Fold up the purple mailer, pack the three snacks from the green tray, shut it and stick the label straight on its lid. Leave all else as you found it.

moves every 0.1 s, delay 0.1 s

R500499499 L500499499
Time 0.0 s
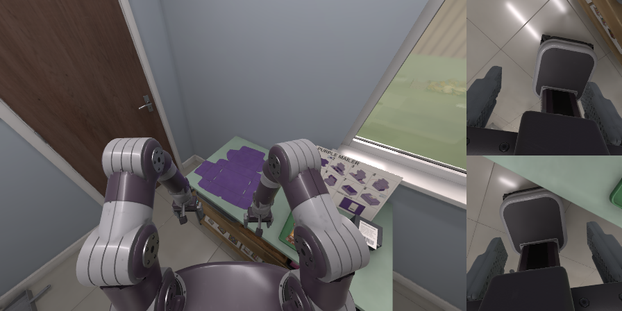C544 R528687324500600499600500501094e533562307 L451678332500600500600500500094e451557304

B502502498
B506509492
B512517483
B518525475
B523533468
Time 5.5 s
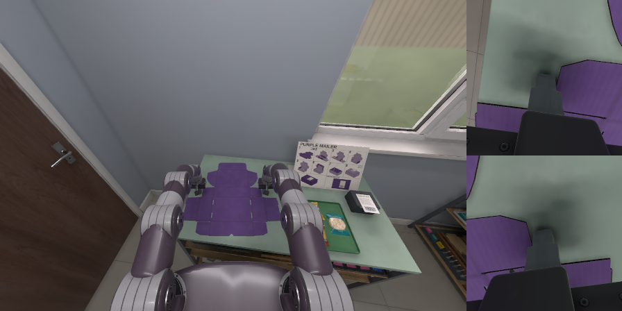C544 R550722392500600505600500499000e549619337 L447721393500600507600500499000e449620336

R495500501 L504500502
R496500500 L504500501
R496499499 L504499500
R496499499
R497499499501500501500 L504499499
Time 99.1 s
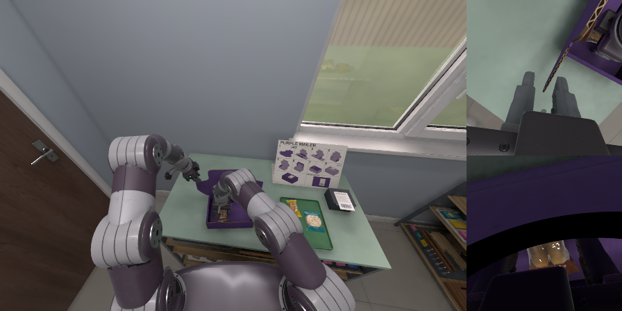C544 R485719355500600500600500501068e506604322 L456663375524595522530515406024e447562311

R501494500
R501486500
R500472499
R501457498
R504448498
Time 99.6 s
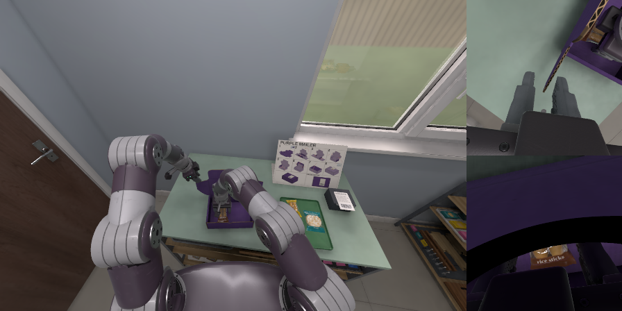C544 R485713355500600500600500501068e507598321 L456663375524595522530515406024e447562311

R508446498
R524456498
R548472498
R564487497
R570495497
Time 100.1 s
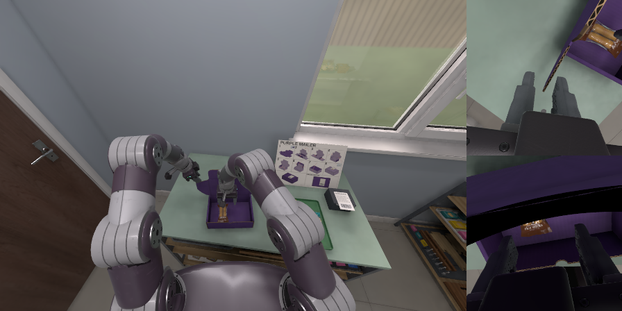C544 R493691355500600501600500502068e517577317 L456663375524594522530515406024e447562311

R571499497
R572500496
R572500496500501499500
R571501497
R571504500
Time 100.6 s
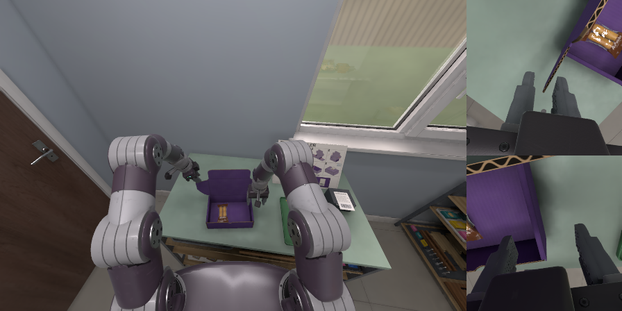C544 R533689354499600500600501501068e539571318 L456663375524595522530515406024e447562311

R570508503
R568514507500501498500
R567520511
R565523514
R564524515500501499500
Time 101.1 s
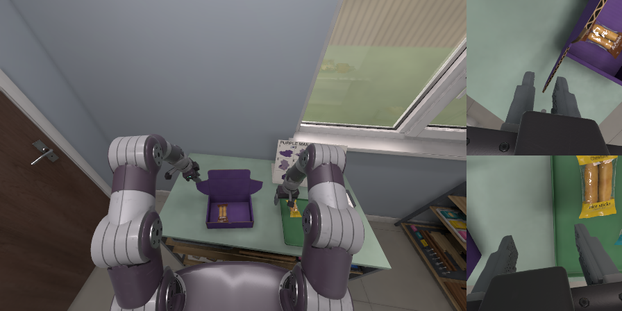C544 R567694356499600500600501500068e562578322 L456663375524595523530515406024e446562311

R548518510
R522508503
hold
hold
hold
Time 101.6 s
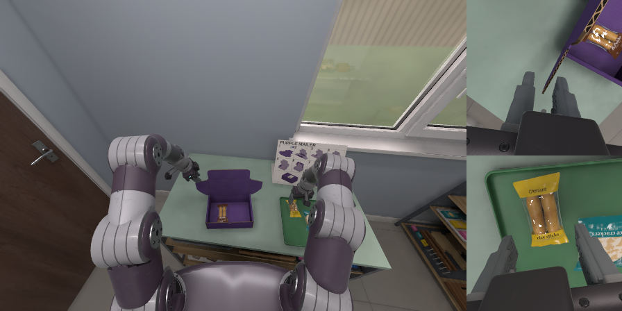C544 R589703361499600500600501499068e574588323 L455663375524595522530515406024e446562311

hold
hold
R499499500
R499499500
hold
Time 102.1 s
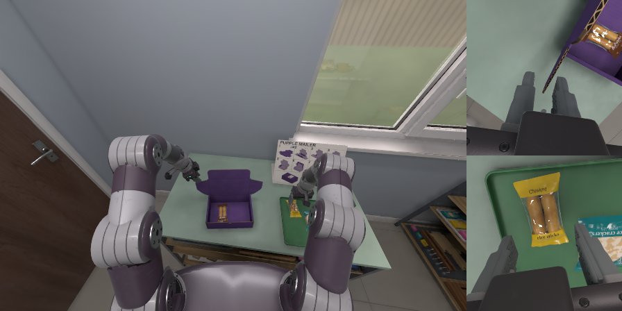C544 R589703362500600500600500499068e574588324 L456663375524595522530515406024e446562311

hold
R500515499
R500529499500499500500
R500530499
R499525499
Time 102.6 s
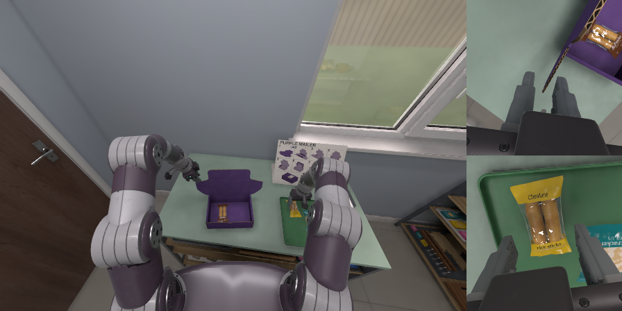C544 R589711362500600499600500500068e575594325 L456663375524595522530515406024e446562311

R499516499501499499500
R499509499
R500506499
R500506499
R500503499
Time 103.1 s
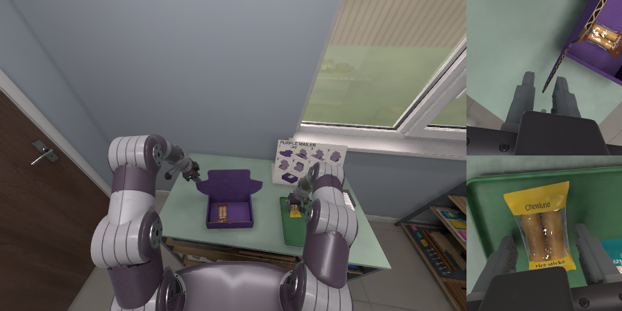C544 R589719362500600500600500501068e575601327 L456663375524595522530515406024e446562311

hold
R499499499
hold
hold
R500499499
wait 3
R500498499500500500467
hold
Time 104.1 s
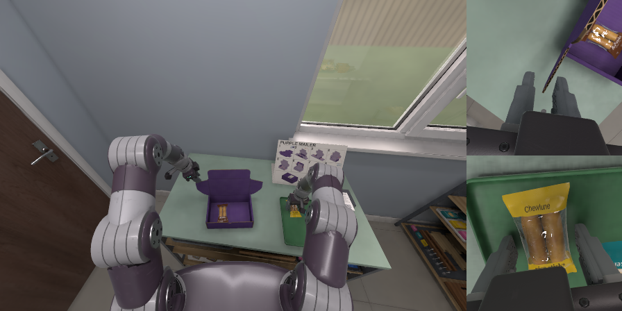C544 R589719362500600500600500501068e575602327 L456663375524595522530515406024e446562311

hold
hold
hold
hold
R499490499
R499472499
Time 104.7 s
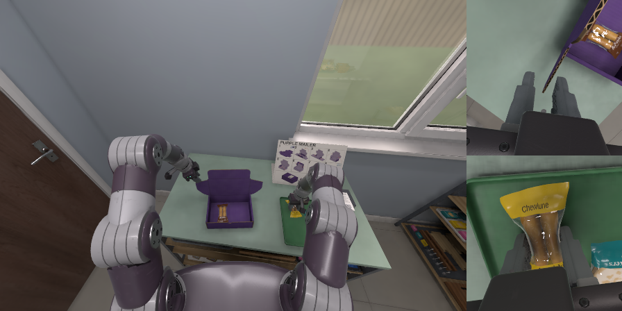C544 R589719362500600500600500501036e575602327 L456663375524595522530515406024e446562311

R497458498
R491454496
R475458493
R454469488e472464495 Le500502501
R439477484
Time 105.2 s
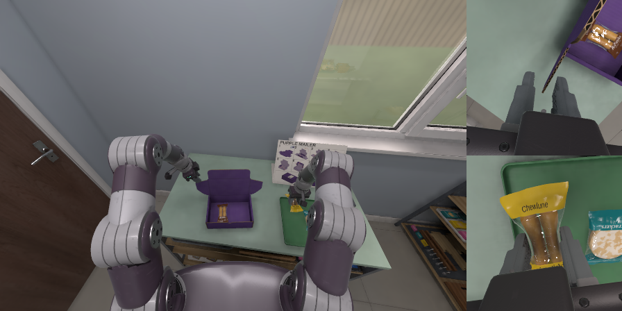C544 R582698360501600501600499501036e570584323 L456663375524595522530515406024e446562311

R433482483
R431486485
R429489489
R429493495
R429497500499499502500
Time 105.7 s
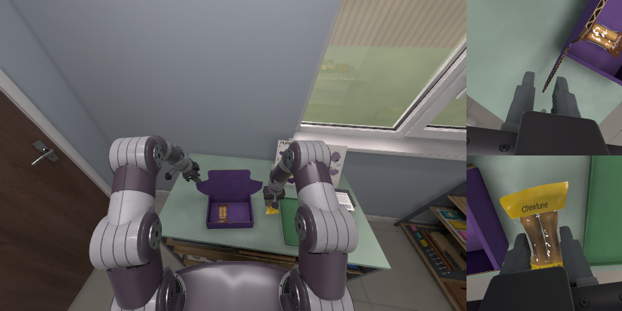C544 R546691353502600501600498501036e548572320 L456664375524595522530515406024e447562311

R428499502
R428500502
R437508502
R452521502
R471533501
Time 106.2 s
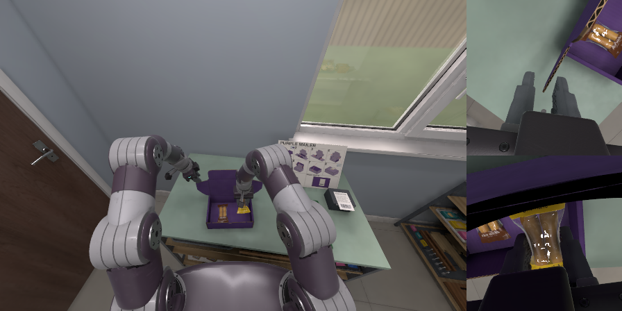C544 R511693355501600500600499502036e525576319 L456664375524595522530515406024e447562311

R488539500
R497542500
R500543500
R500535500
R500521499
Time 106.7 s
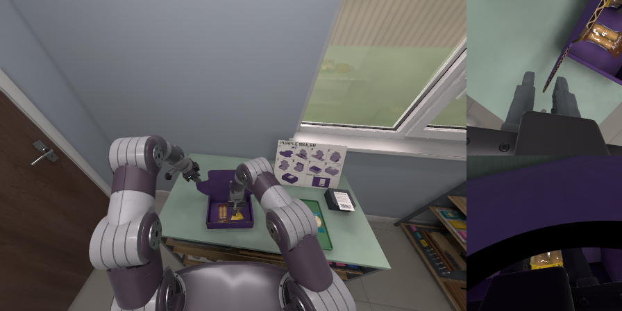C544 R505715355501600499600499502036e518594325 L456664375524595523530515406024e447562311

R500509499
R501506499
R501505499
hold
hold
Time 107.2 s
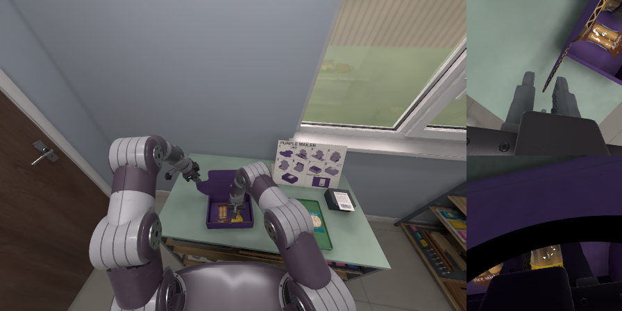C544 R505720356500600500600500502036e518600326 L456664375524595522530515406024e447562311

hold
R501499499501500500540
R501499499501500500540
R500500499500500500540
R500500499500500500525
hold
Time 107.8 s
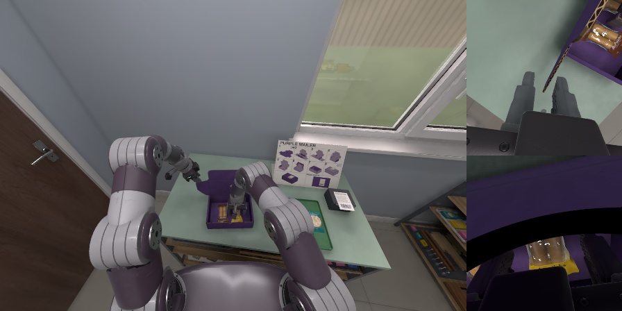C544 R505720355500600500600500502078e518600326 L456664375524595522530515406024e447562311

hold
R501494499
R501486499
R501473499
R500458499
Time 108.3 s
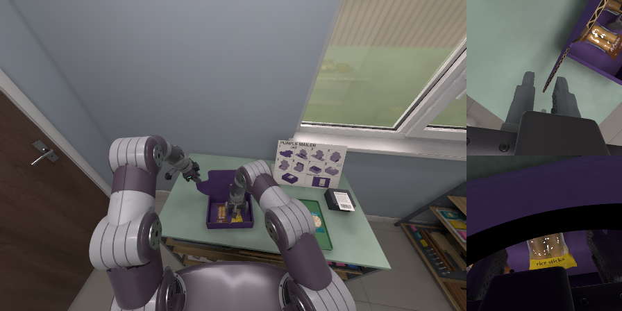C544 R505716355500600500600500502094e518598326 L456664375524595522530515406024e447562311

R503448498
R508445497
R524455495499501500500
R547473491499502500500
R563487488499503500500
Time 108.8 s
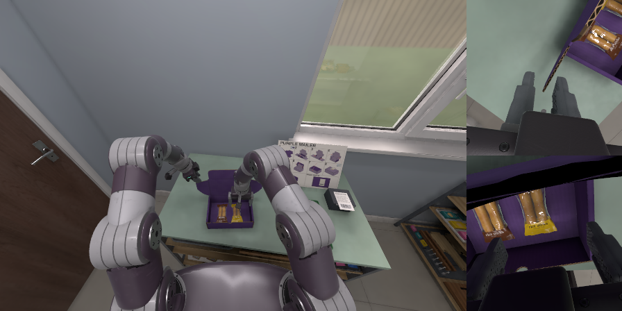C544 R513691354500600501600500501094e524576319 L456664375524594522530515406024e447562311

R570495486499503499500
R572499486499503499500
R571501486499503499500
R570504488500503499500
R571508489500504499500
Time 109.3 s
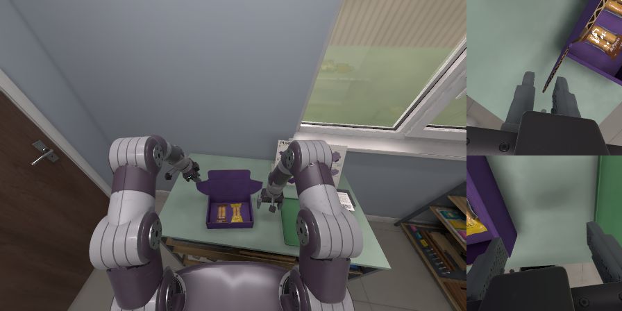C544 R545689348499600500600501496094e546569317 L456664375524595522530515406024e446562311

R571511492500504498500
R571514493500504498500
R570515494500505499500
R570516494500505499500
R570516494500505498500
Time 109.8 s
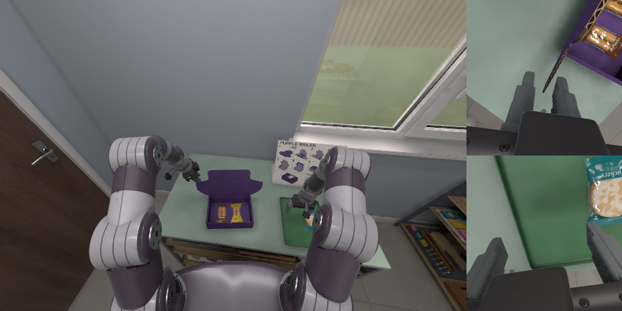C544 R587697344498600501599502487094e572575316 L456664375524595522530515406024e446562311

R570516494500505498500
R554512495500504498500
R526505496
hold
R499499499
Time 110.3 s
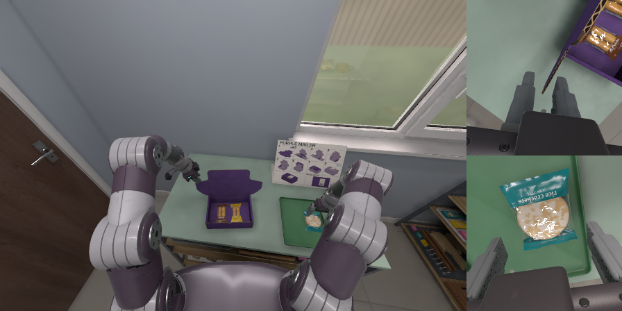C544 R612703342499600500598501482094e589586313 L455664375523595522530515406024e446562311

hold
hold
R498515500500498500500
R496529501500497500500
R497530502500498500500
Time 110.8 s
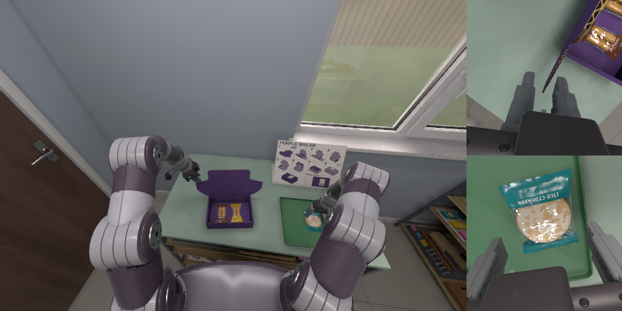C544 R612708343500600500599500483094e590588314 L456664375524595523530515406024e446562311

R499524501
R499516499
R499509499
R500506499
R500506499
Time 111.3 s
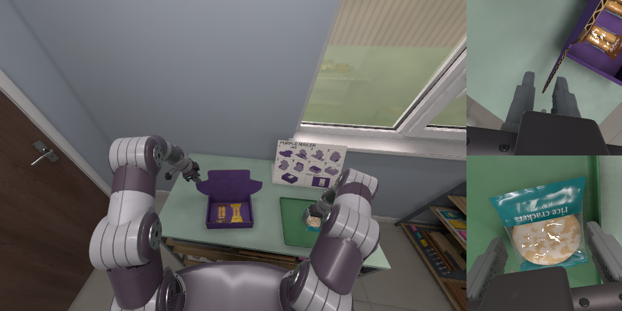C544 R611718343500600500599500485094e591598316 L456664375524595522530515406024e446562311

hold
R499500500
hold
R499499499
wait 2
R500499499500499500476
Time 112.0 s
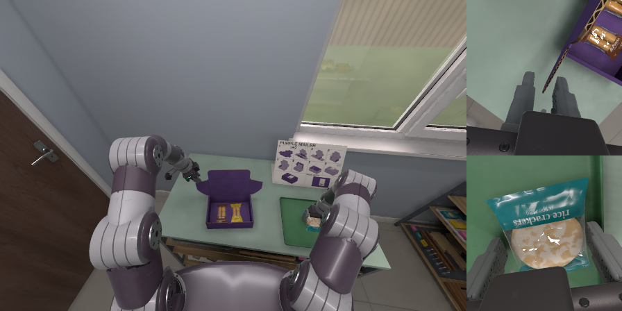C544 R611720343500600500599500484094e592600317 L456664375524595522530515406024e446562311

hold
hold
hold
hold
hold
R499489499
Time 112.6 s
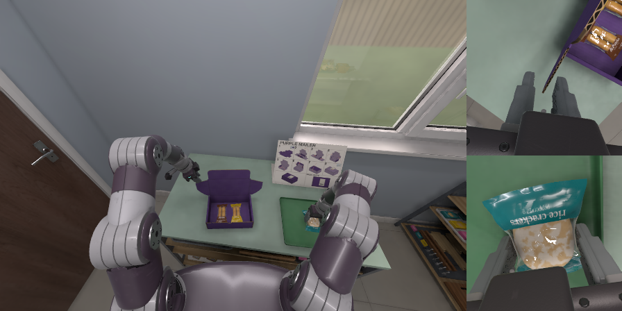C544 R611720343500600500599500485071e592600317 L456664375524595522530515406024e446562311

R499470499
R495456500
R487452501
R470460503500499500500
R448473507500497500500
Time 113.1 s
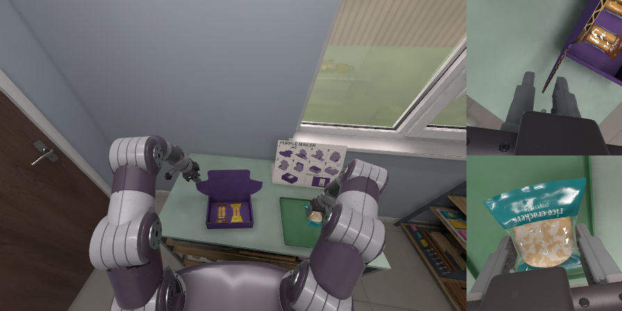C544 R607701344500600501599500485071e588586314 L456664375524595522530515406024e446562311

R433483510499496500500
R428487511499496501500
R426489510500496501500
R427489509500496501500
R427490509500496502500
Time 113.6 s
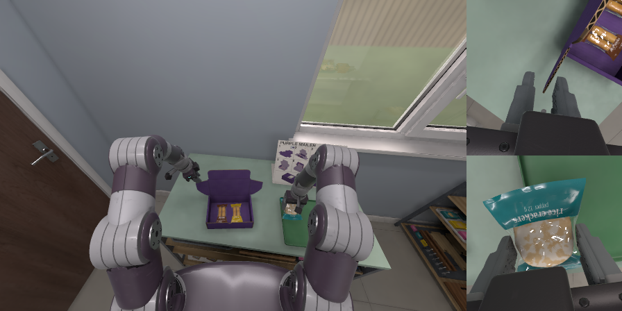C544 R572693349502600500600499493071e565574317 L456664375524595522530515406024e446562311

R426492508500496502500
R426495506500497501500
R425497504500498501500
R425499503500498502500
R426499502500498502500
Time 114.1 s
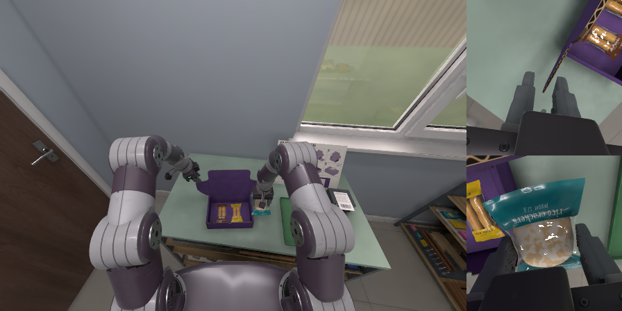C544 R532690353502600500600498498070e540572318 L456664375524595522530515406024e447562311

R426500502500498502500
R427503501500498501500
R442513501
R465529501500499502500e476528510 Le500502501
R484542501
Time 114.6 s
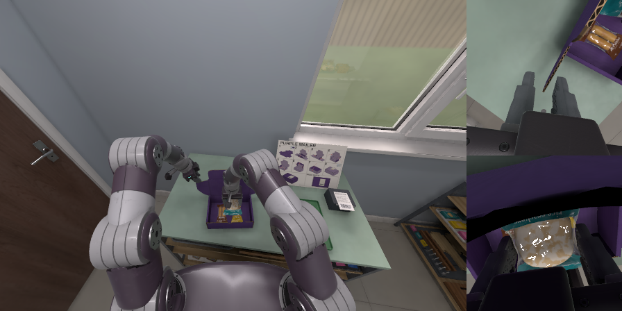C544 R498695355502600500600498501070e518579318 L456664375524595523530515406024e447562311

R495545501
R500536500
R501521499
R501510498
R500506499
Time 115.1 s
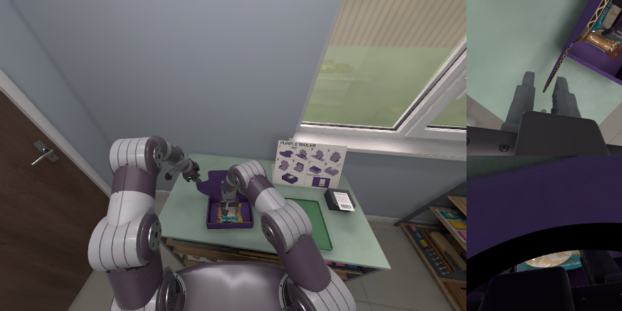C544 R495713355500600499600500501070e512595323 L456664375524595522530515406024e447563311

R500504500501500500500
hold
R501500499
hold
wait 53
R501499499500500500520
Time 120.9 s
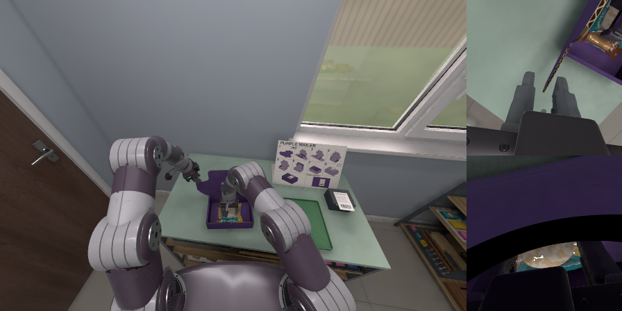C544 R495714355500600500600500501071e512597323 L456664375524595522530515406024e447563311

hold
hold
hold
R500498499
R500491499
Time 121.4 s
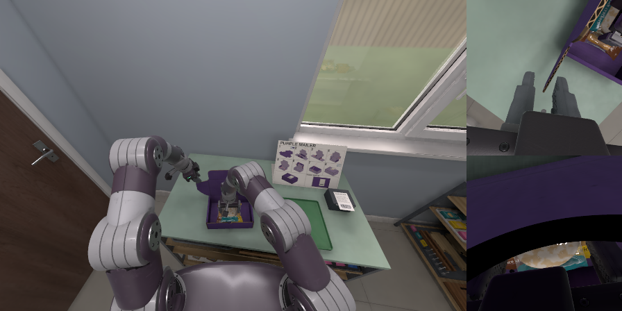C544 R495714355500600500600500501091e512597323 L456664375524595522530515406024e447563311

R501481499
R501465499
R503452499500499500500
R512446500501494501500
R525446500502488501500
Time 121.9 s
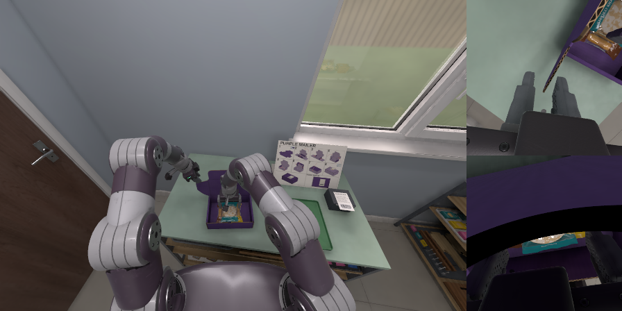C544 R496698355500600501600500503091e514585320 L456664375524595522530515406024e447563311

R541452501504481502500
R553459502506474502500
R559462502507471502500
R560463502506471502500
R556466505507470501500
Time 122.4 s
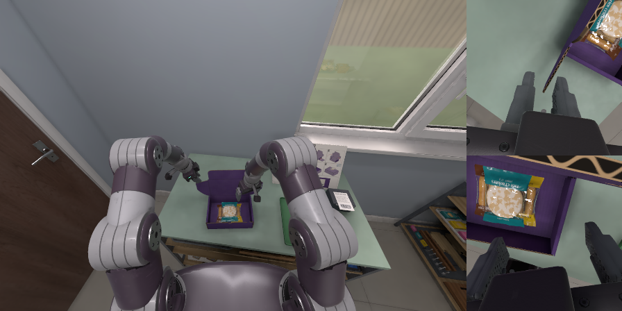C544 R521674357492599510589502545091e532563311 L456664375524595522530515406024e447563311

R548470510508469501500
R530480519509468501500
R511490528510467500500
R497498534511467499500
R491501534511470500500
